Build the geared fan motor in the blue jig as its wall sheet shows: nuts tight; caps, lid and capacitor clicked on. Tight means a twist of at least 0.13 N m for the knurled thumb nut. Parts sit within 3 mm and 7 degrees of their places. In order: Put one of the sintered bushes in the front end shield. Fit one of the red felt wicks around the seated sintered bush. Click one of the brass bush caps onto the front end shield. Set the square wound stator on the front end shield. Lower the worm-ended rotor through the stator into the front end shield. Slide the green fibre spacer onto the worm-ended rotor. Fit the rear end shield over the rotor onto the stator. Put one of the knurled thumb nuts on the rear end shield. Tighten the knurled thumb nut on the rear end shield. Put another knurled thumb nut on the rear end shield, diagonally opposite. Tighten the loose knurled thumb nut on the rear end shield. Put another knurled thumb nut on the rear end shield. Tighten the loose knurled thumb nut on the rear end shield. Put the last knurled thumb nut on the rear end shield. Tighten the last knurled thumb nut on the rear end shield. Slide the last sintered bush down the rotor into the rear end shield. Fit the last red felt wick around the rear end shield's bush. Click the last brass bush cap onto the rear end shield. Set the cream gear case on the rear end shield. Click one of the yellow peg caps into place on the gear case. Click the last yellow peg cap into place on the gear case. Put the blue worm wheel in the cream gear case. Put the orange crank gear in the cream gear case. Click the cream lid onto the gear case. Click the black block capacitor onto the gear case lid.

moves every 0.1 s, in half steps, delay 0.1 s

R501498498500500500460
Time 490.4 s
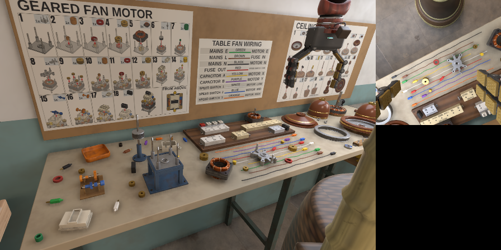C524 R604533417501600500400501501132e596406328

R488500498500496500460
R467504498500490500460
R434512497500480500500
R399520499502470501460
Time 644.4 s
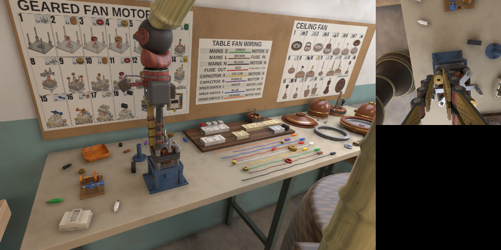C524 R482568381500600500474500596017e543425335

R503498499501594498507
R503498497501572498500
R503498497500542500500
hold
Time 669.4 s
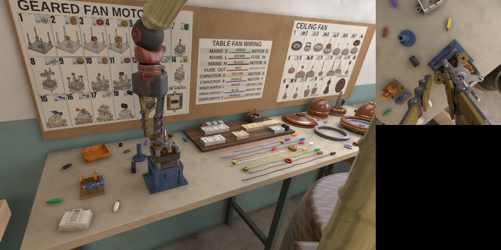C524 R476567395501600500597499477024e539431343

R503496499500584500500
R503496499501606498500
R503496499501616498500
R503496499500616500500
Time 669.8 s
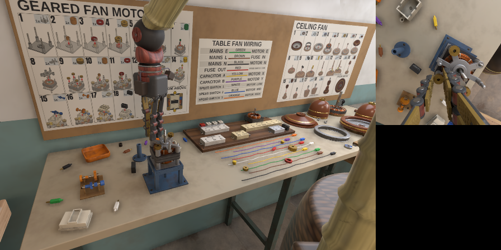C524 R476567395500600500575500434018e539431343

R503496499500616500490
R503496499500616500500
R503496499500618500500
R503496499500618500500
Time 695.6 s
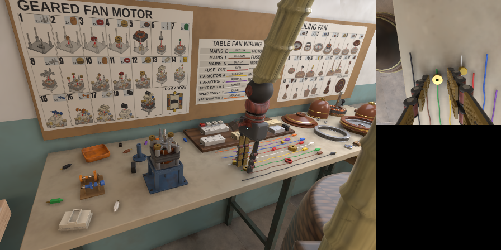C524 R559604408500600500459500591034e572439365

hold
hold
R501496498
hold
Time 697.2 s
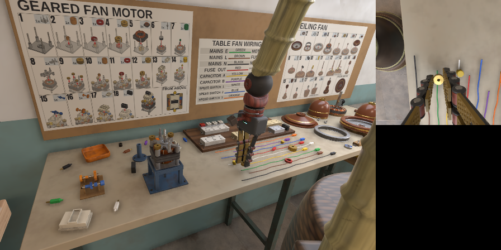C524 R555597406500600501453499588018e572435361

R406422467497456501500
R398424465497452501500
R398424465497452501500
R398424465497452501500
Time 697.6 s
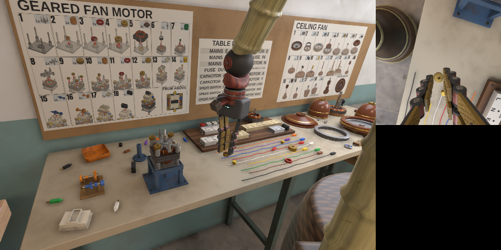C524 R535581400501600501428500570019e566426349

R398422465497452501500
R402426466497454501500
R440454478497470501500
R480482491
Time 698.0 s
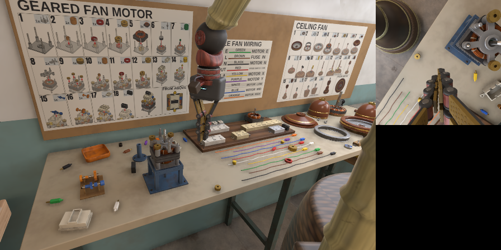C524 R514566393501600501410500543000e561420338

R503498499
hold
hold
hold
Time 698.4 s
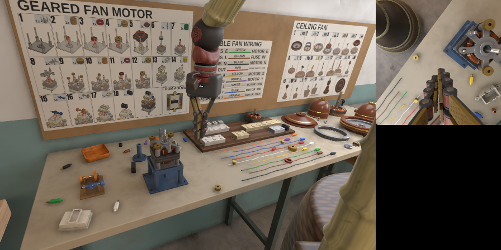C524 R513566393500600500409500541000e560420337

R512516489500498500534
R526542479500494500500
R545576466500490500500
R555596459502486501500
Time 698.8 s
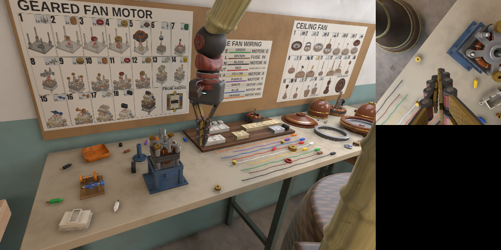C524 R516572390500600499408501539000e560421338

R559606454502486501500
R554602457501486503500
R540580467500490500500
R525552481500494500500
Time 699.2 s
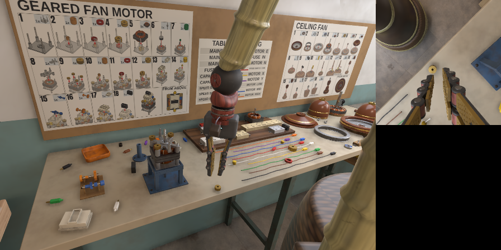C524 R528594382500600499404500529021e557429345

R511522493
hold
R503496499502500501500
hold
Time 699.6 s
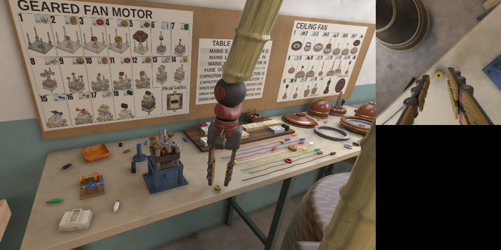C524 R529599380500600500404500528034e555433348

hold
R501508498
R499518497
R501522496
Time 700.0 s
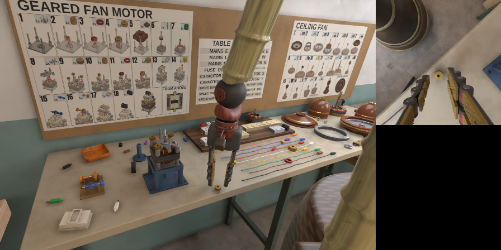C524 R529600380500600500404500528034e555434348

R501518498
R501510498
hold
hold
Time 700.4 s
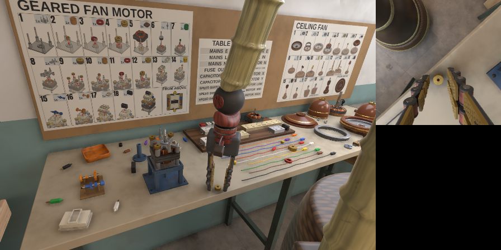C524 R529604380500600500404500528034e553437350

R503496497500500500466
hold
hold
hold
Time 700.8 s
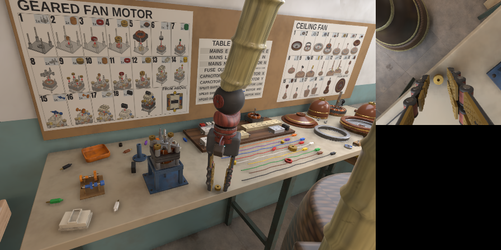C524 R529604380500600500404500528034e553437350

hold
hold
hold
hold
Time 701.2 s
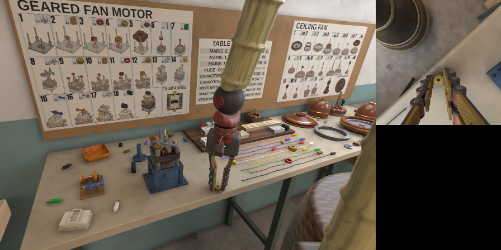C524 R529604380500600500404500528019e553437350

hold
hold
hold
hold
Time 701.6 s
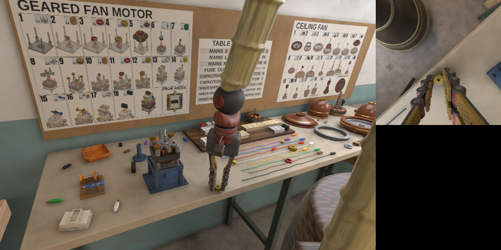C524 R529604380500600500404500528018e553437350

R500480500
R494460500
R478426503500496500500
R460402506500494500500
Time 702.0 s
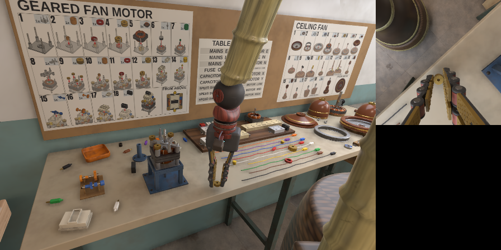C524 R528599380500600500404500528018e554434348

R442384511500494500500
R434380510498494499500
R426378514498492499500
R424382515498490499500
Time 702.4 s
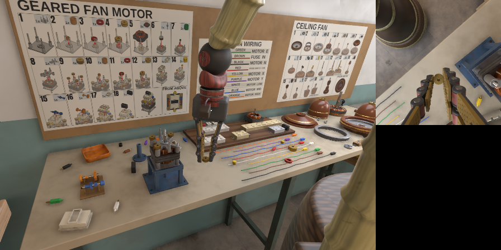C524 R516576383500600501403500523018e558423337

R419400516498490499500
R419426516497492501500
R437462511499494502500
R460490506499496502500
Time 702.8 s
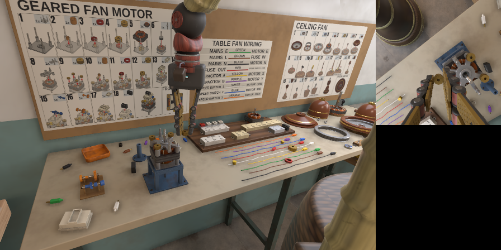C524 R499557386500600500401500517017e557418332

R485502501
hold
R503496497
hold
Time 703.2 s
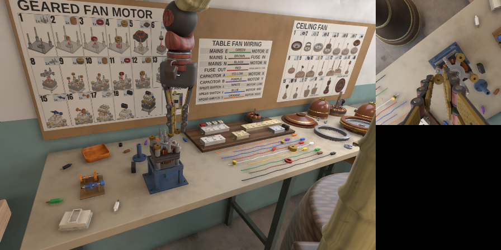C524 R496558387500600499401500516017e555419334

hold
hold
R503508499
R503518499
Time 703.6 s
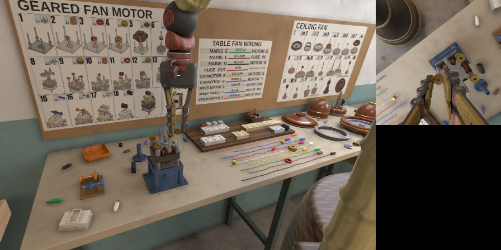C524 R496558387500600500401500516017e555419333

R503528499
R503532499
R503528499
R503520499502500501500
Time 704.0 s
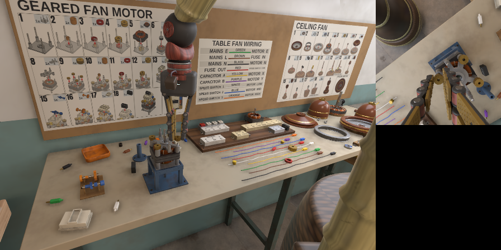C524 R496565387500600499401500516017e552421336

R503510499
R503508497502504501500
R501502498500524500500
R501502498500548500500
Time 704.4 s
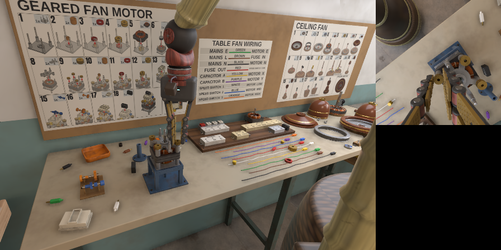C524 R496567387500600500402500518018e551423337

R501502498500574500500
R501502498500592500500
R501502498500600500500
R501502498500602500500
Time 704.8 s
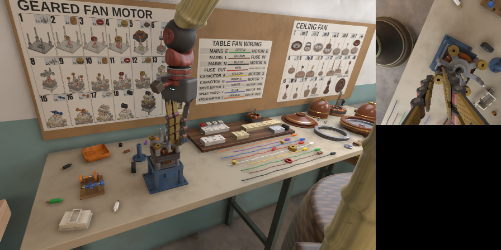C524 R496567387500600500426500567017e551423337

R501502496500602500500
R501502496500602500500
R501502496500602500500
R501502496500600500500
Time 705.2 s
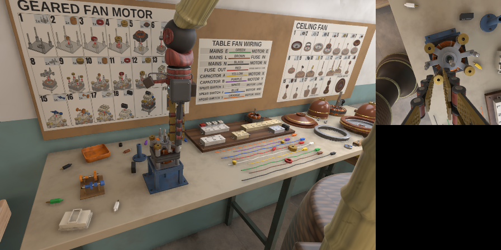C524 R496567387500600500489500599017e551423337

R501502496500586500500
R501502496500568500500
R501502496500540500500
hold
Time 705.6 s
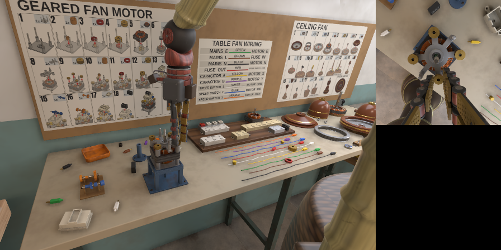C524 R496567387501600500543500590018e551423337

hold
hold
R501502496500500500510
R501502496500500500507
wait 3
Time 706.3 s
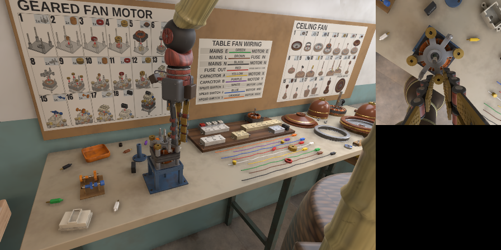C524 R496567387501600500546500589018e550423337

hold
hold
R505494497
hold
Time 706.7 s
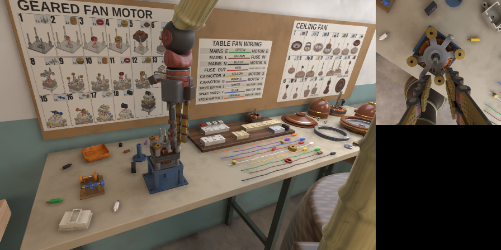C524 R496568387501600500546500589026e550423337

hold
hold
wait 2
R503494497500476500500
R503494497500450500500
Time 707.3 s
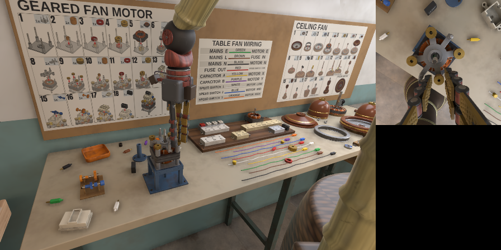C524 R496568387501600500546500589025e550423337

R503492499499424502500
R503490499499408502500
R504488499500402500500
R505488497500400500500
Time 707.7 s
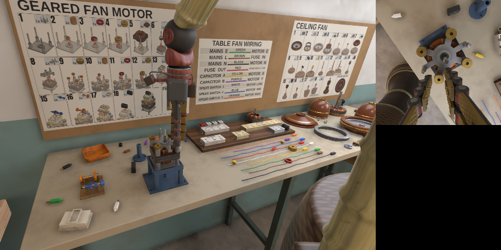C524 R496567387500600500498500600025e551423337

R503494497500400500500
R501500498500400500500
R501504498500398500500
R501504498500402500487
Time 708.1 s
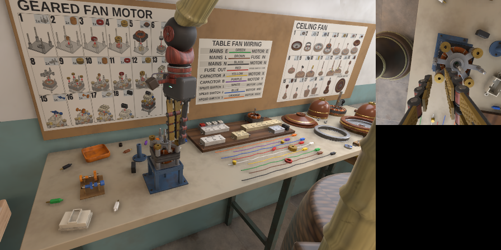C524 R496566387501600500432500574025e551422336

R503504499500416500500
R503502499499438502500
R503498499499486502500
R503496499500536500500
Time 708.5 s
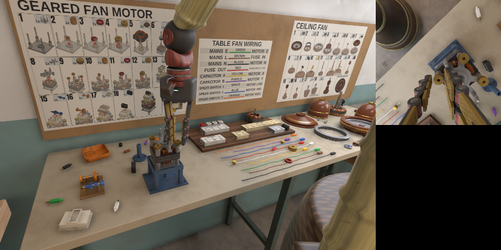C524 R496568387501600500402501522025e551423337

R501496498500572500500
R501496498500592500500
R501496496502600501500
R501496496500600500500
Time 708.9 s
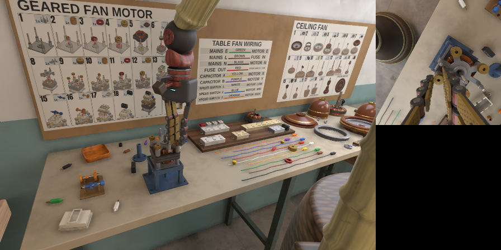C524 R496568387500600499420501560018e551423337

R501496498500600500490
R501496498500602500500
R501496498500600500500
R501496498500598500510
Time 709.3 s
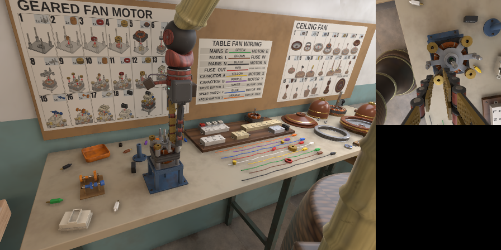C524 R496568387500600500481500598018e551423337

R501496498500584500507
R501496496500566500500
R503496497500538500500
R503498497500510500500
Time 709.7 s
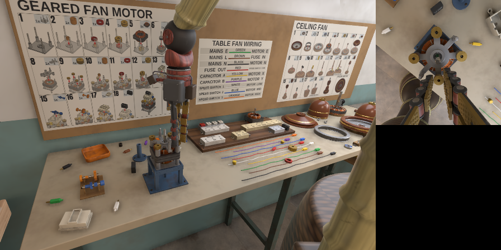C524 R496568387500600500540500592023e551423337

R503496499500478500500
R503494499500450500500
R503490499500424500500
R505490497500408500500
